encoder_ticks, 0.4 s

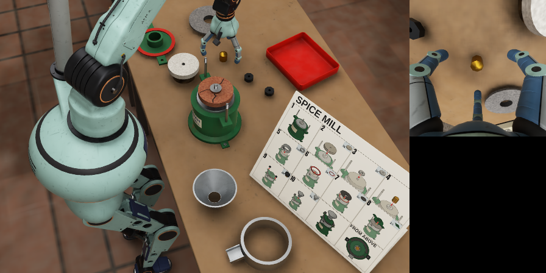R joints -29 38 102 -7 33 -78, 420 248 48, 0 1 -100, -38 93 1, 118, tips 0 -66 147, 58 33 147, -58 34 146. Torso joints 269. Base. Camera -63 -894 1275, 20 54 -82, 94 -34 0
1720,2483,3209,1972,2419,1162,118,0,-66,147,58,33,147,-58,34,146,269,0,0,2048

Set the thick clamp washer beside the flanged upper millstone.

1723,2363,3238,1982,2508,1180,87,0,-57,147,40,23,147,-41,24,147,269,0,0,2048
